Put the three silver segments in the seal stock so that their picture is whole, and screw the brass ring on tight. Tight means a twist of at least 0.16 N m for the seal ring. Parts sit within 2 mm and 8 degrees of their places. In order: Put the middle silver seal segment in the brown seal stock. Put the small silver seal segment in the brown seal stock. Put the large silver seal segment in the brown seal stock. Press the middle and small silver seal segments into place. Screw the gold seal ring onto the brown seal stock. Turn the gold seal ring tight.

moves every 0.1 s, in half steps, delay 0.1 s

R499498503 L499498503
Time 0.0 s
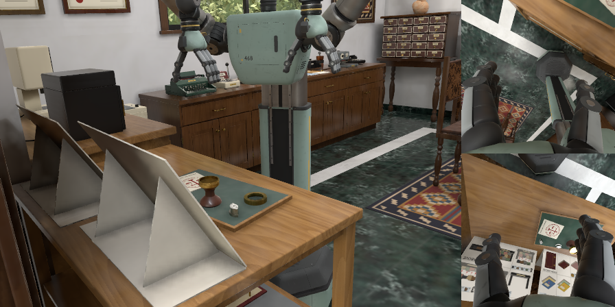C517 R469533568501600500588499453126t500425645i523574647m500574647r477574647e435448634 L559528542500600500411500546126t500576645i523426647m500426647r477426647e628444573

B501503500
B505511500
B511521500
B516532500
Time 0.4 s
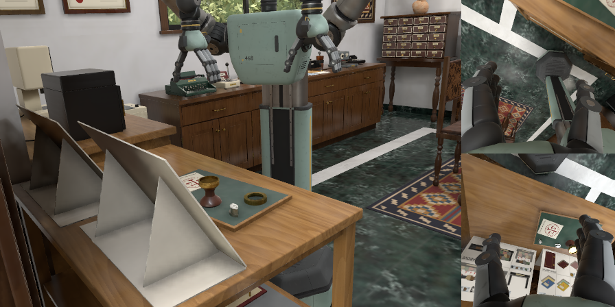C517 R470533567501600499588499453126t500425645i523574647m500574647r477574647e436448633 L560528541501600500411501546126t500576645i523426647m500426647r477426647e629444571

B520541500
R509500495 B523548500
B526554500
B527558499
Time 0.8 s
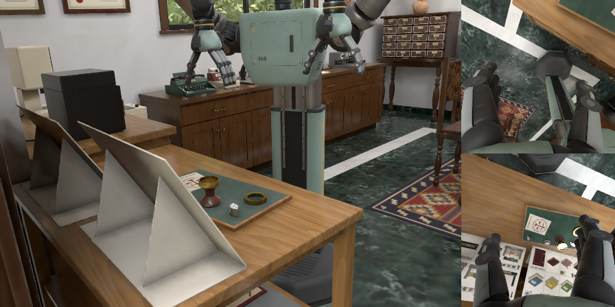C517 R483533549501600500588499453126t500425645i523574647m500574647r477574647e447448617 L573528523500600500411500546126t500576645i523426647m500426647r477426647e640444556

B528559499
B528558500
B527555500
B524550500
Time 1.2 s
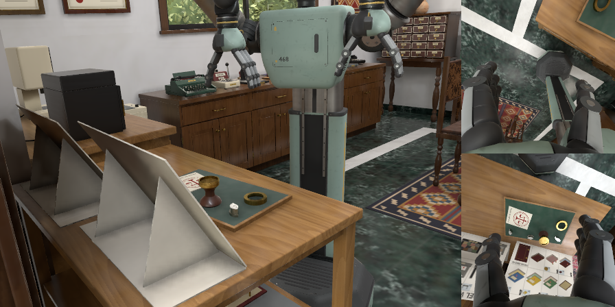C517 R502533523500600500588500453126t500425645i523574647m500574647r477574647e468448590 L592528497500600500411500546126t500576645i523426647m500426647r477426647e660444528

B521543500
B517536500
B513527500
B507515500
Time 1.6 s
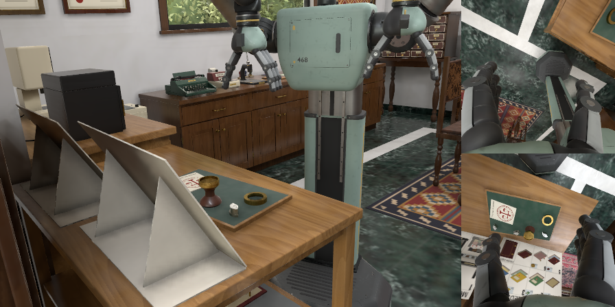C517 R513533509500600500588500453126t500425645i523574647m500574647r477574647e478447576 L603528483500600500411500546126t500576645i523426647m500426647r477426647e671444514

hold
hold
hold
hold
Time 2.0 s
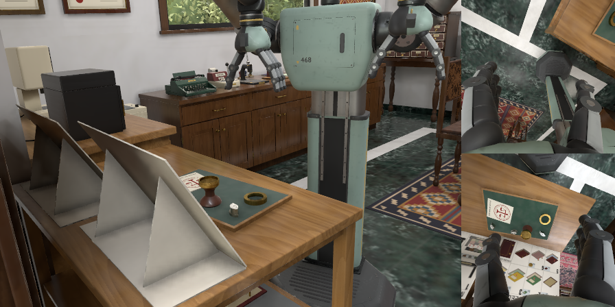C517 R513533509501600500588499453126t500425645i523574647m500574647r477574647e479448575 L603528483500600500411500546126t500576645i523426647m500426647r477426647e672444513

hold
hold
hold
hold
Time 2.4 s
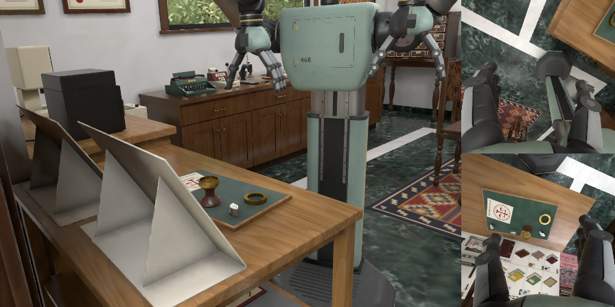C517 R514533508501600500588500453126t500425645i523574647m500574647r477574647e479448575 L603528482500600500411500546126t500576645i523426647m500426647r477426647e672444513

hold
hold
Ri500501500r500501500
Ri500507497r500507497
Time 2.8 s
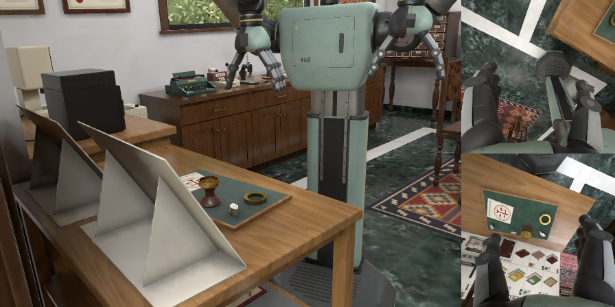C517 R513533509501600500588499453126t500425645i523574647m500574647r477574647e479448575 L603528482500600500411500546126t500576645i523426647m500426647r477426647e672444513

Ri500516492r500516492
Ri500518490r500518490
Ri500520487r500520487
Ri500514490r500514490
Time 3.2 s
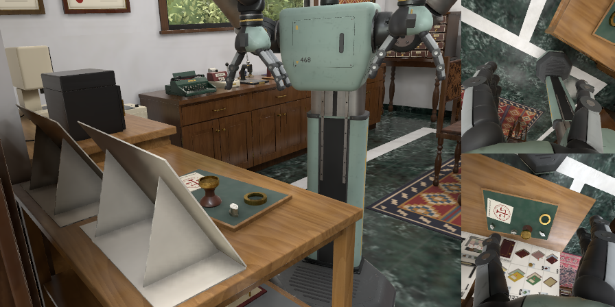C517 R514533509501600500588499453126t500425645i523589639m500574647r477589639e479448575 L603528482500600500411500546126t500576645i523426647m500426647r477426647e672444513

Ri500510492r500510492
hold
hold
R482514496t500503500m500498500
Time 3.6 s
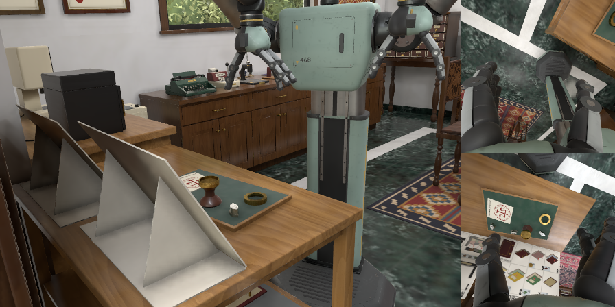C517 R514533509501600500588499453126t500424645i523602630m500574647r477602630e479448575 L603528482500600500411500546126t500576645i523426647m500426647r477426647e672444513

R462530488t500506500m500494500
R439548478t500509500m500491500
R422560473t500510500m500490500
R416566470t500510500m500490500
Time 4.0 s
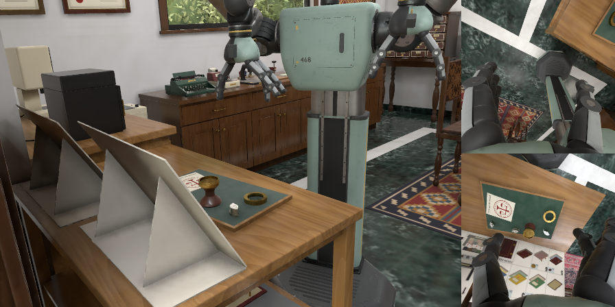C517 R501543504501600500588499453113t500433645i523602629m500564647r477602629e475454572 L603528482500600500411500546126t500576645i523426647m500426647r477426647e672444513

R418566469t500508500m500490500
R417566471t500507499m500489499e488536477
R417566471t500506499m500496499e486546473
R419564470t500506500m500496500e481560469
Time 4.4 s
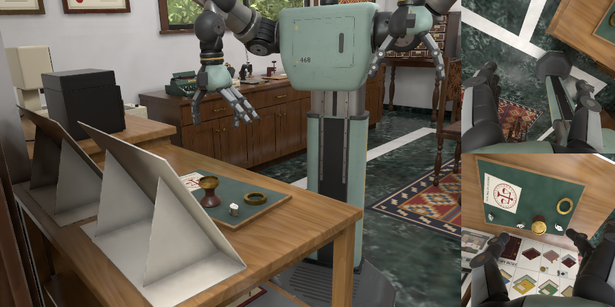C517 R483558497501600500588499453093t500442645i523602629m500553646r477602629e471462568 L603528482500600500411500546126t500576645i523426647m500426647r477426647e672444513

R421564469t500502500m500498500e486560469
R435550475t500503501i500498502m500485500r500498502e490550473
R457532487t500498500i500501500m500499500r500501500e491542482
R477516494t500502499m500501500
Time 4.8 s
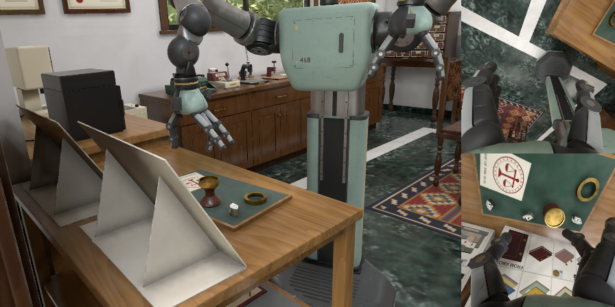C517 R470568492501600500588499453083t500444646i523602630m500546647r477602630e469471564 L603528482500600500411500546126t500576645i523426647m500426647r477426647e672444513

R493506499t500503499m500501500
Rt500504500m500503500
Rt500503500m500502500
hold
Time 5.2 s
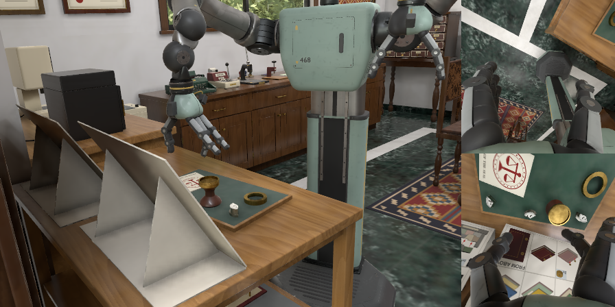C517 R468570491500600500588500453084t500447645i523601630m500548647r477601630e467475563 L603528483500600500411500546126t500576645i523426647m500426647r477426647e672444513

hold
hold
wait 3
R500498504
hold
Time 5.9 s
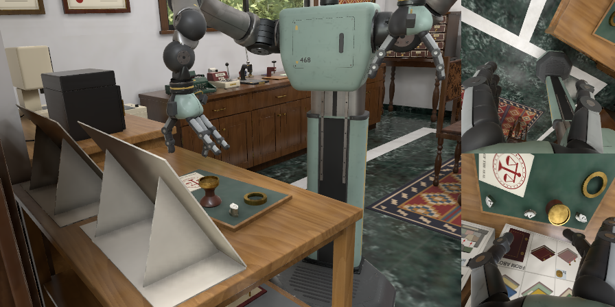C517 R468570491500600500588500453084t500448645i523601631m500550647r477601631e467474563 L603528482500600500411500546126t500576645i523426647m500426647r477426647e672444513

hold
hold
R497506504500476500500t500503500m500497500
R494516505500450500500t500507500m500493500e499512494
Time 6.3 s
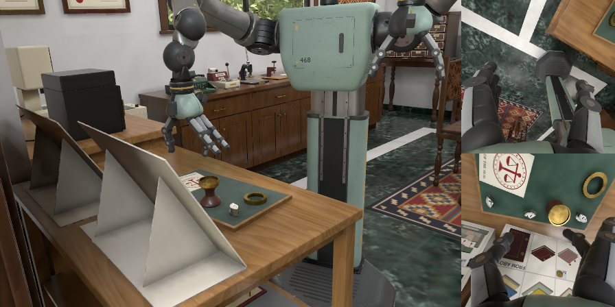C517 R468570491500600500589500455084t500448645i523601631m500550647r477601631e467474563 L603528482500600500411500546126t500576645i523426647m500426647r477426647e672444513

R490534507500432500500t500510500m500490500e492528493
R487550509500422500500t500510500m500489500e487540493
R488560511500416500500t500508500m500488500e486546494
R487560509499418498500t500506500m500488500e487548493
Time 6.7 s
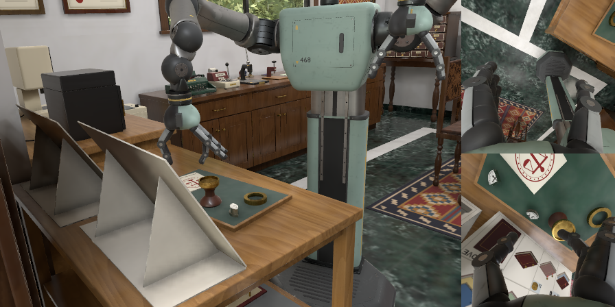C517 R465579493500600500600500506065t500457645i523601631m500539647r477601631e465479563 L603528482500600500411500546126t500576645i523426647m500426647r477426647e672444513

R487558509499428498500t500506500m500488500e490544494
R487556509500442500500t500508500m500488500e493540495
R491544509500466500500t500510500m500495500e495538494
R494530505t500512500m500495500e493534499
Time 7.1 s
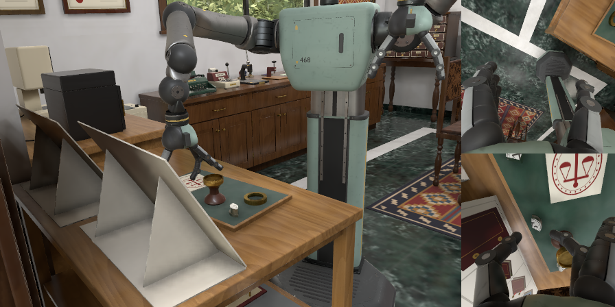C517 R462592494501600501585499553044t500464645i523601631m500526647r477601631e463488562 L603528482500600500411500546126t500576645i523426647m500426647r477426647e672444513

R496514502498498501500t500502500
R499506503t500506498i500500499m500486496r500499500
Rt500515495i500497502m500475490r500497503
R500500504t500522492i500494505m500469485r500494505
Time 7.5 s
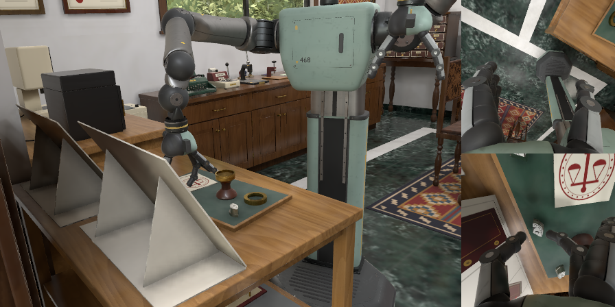C517 R461595494500600500584500555020t500474644i523598633m500512643r477599633e462492563 L603528482500600500411500546126t500576645i523426647m500426647r477426647e672444513

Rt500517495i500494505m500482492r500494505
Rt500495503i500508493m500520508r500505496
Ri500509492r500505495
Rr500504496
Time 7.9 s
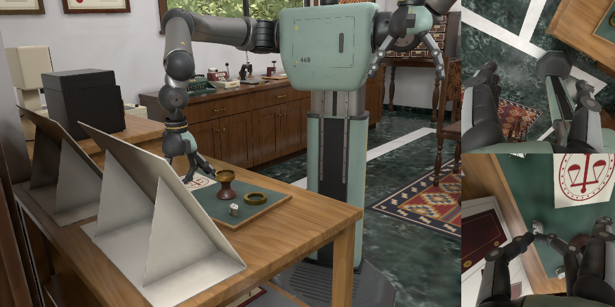C517 R461595495500600500584500555014t500481643i523598633m500513644r477598633e461492563 L603528482500600500411500546126t500576645i523426647m500426647r477426647e672444513

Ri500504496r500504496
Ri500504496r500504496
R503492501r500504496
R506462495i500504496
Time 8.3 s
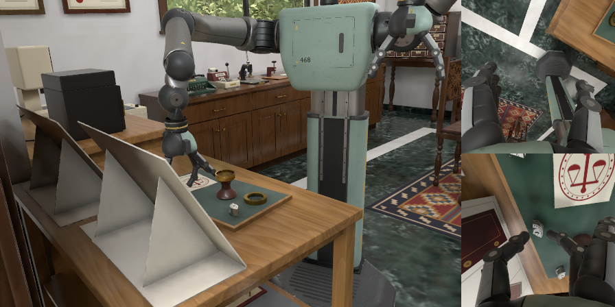C517 R461595494500600500584500555027t500476645i523598633m500522646r477597634e461492563 L603528482500600500411500546126t500576645i523426647m500426647r477426647e672444513

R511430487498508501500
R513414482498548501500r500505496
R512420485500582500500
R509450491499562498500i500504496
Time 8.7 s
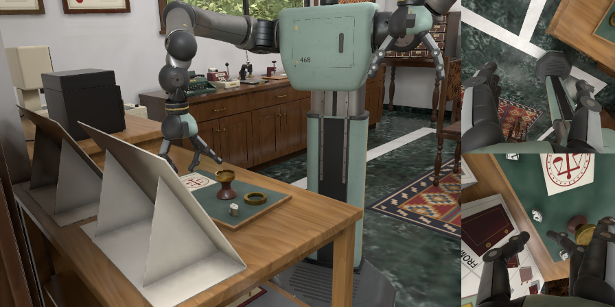C517 R464579491500600499597500525027t500476645i523598633m500522646r477599633e463486563 L603528483500600500411500546126t500576645i523426647m500426647r477426647e672444513

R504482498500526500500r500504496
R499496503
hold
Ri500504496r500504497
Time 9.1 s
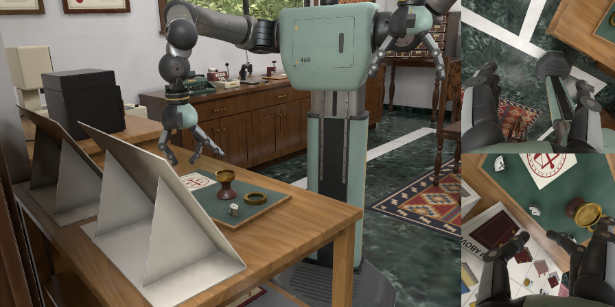C517 R464576490500600499599500514027t500476645i523598633m500522646r477599632e463486562 L603528482500600500411500546126t500576645i523426647m500426647r477426647e672444513

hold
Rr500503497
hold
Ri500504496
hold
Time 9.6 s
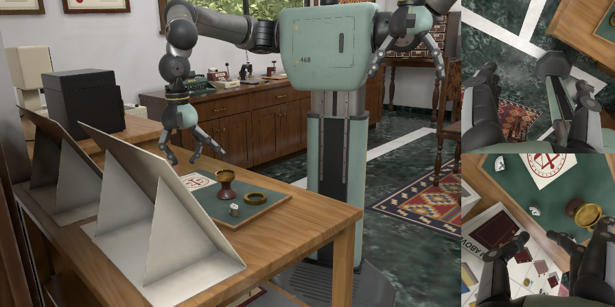C517 R464576490500600499599500514027t500476645i523597634m500522646r477603629e463486562 L603528482500600500411500546126t500576645i523426647m500426647r477426647e672444513

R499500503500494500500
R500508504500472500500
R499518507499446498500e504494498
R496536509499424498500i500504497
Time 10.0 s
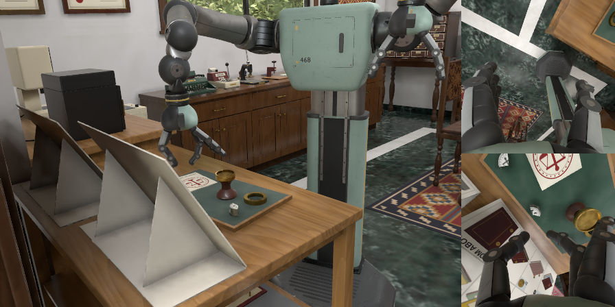C517 R464579491501600499594500534027t500476645i523597634m500522646r477603629e463485563 L603528482500600500411500546126t500576645i523426647m500426647r477426647e672444513

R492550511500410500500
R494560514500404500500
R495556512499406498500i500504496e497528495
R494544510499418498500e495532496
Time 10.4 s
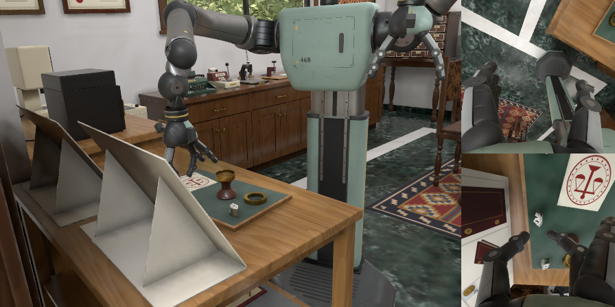C517 R462591493501600500550499586027t500476645i523600632m500522646r477603629e463489562 L603528482500600500411500546126t500576645i523426647m500426647r477426647e672444513

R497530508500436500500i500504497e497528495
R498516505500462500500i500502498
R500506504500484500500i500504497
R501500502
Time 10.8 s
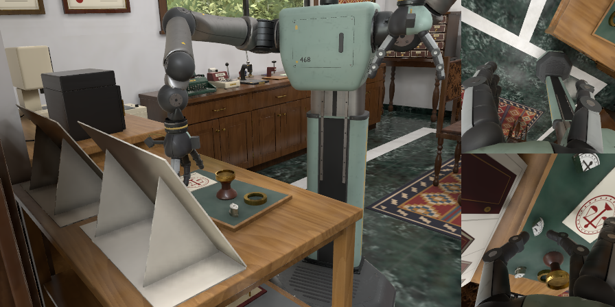C517 R462595494502600501521499598027t500476645i523602630m500522646r477603629e462492561 L603528482500600500411500546126t500576645i523426647m500426647r477426647e672444513

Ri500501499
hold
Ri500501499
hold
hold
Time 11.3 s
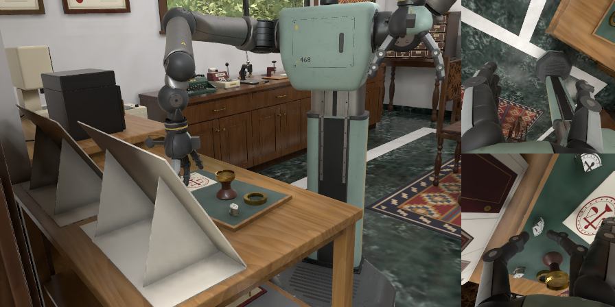C517 R462595494501600501521499598027t500476645i523601631m500522646r477603629e462492561 L603528482500600500411500546126t500576645i523426647m500426647r477426647e672444513

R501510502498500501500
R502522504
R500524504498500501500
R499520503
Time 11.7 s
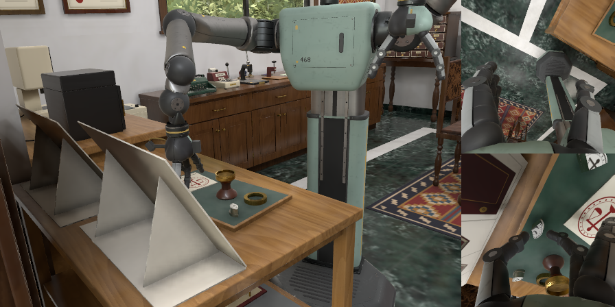C517 R462599494501600500521500598027t500476645i523601631m500522646r477603629e462493561 L603528482500600500411500546126t500576645i523426647m500426647r477426647e672444513

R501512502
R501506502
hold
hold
